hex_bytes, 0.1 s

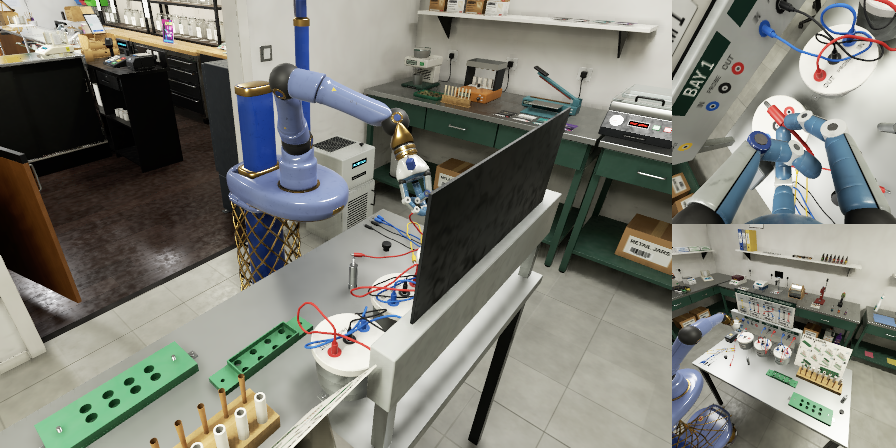R 243 530 956, 31 76 -57, -70 59 40, 16, tips 0 28 100, 9 4 143, -9 4 144. Base. Camera 794, 1 51 86, 100 -2 0

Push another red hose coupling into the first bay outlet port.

7CF7AC9137F18457B4FED800800800800800800800800800800800800
